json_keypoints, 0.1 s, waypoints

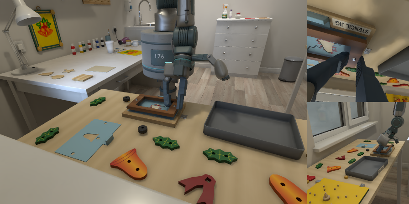R 595 143 43, 54 -2 -84, 14 99 7, 25. Base. Camera 1124 205 340, -85 -24 -47, -25 97 -3
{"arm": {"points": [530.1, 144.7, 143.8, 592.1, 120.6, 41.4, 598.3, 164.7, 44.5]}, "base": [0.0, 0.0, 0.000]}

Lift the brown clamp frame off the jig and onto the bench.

{"arm": {"points": [530.3, 145.5, 156.8, 593.2, 132.9, 54.9, 596.3, 152.6, 56.4]}}
